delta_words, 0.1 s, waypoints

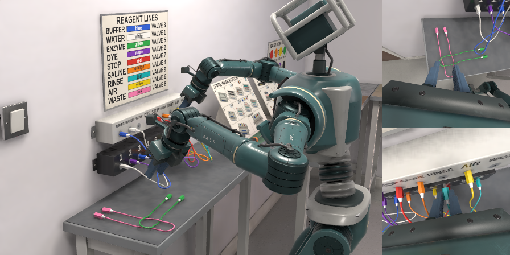R -35 437 1817, -50 83 24, 44 0 90, 14. L -94 477 1277, -40 81 42, 72 -1 70, 30. Base. Camera 1516, 0 26 96, 100 -1 0

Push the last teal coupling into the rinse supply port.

R left 13 up 1 away 7 close 14 L right 0 B500500500
